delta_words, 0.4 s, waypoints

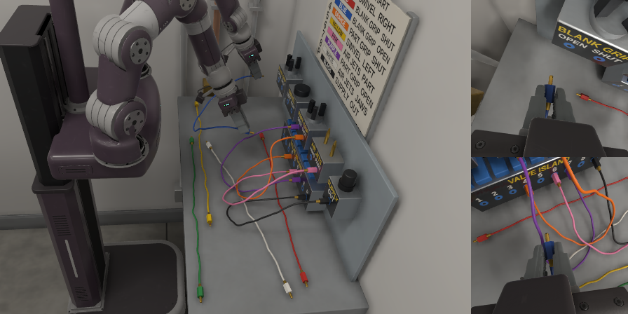R 94 729 985, 49 86 -15, -12 -10 -99, 15. L 138 693 1257, 42 89 16, 35 0 -94, 15. Base. Camera 888, 6 65 76, 100 -9 0

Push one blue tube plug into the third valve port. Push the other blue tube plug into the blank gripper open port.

R right 43 down 37 away 37 tipnear 2 ccw 11 tipright 6 close 14 L right 22 down 3 away 4 tipaway 2 cw 11 tipright 5 close 14 B500500500
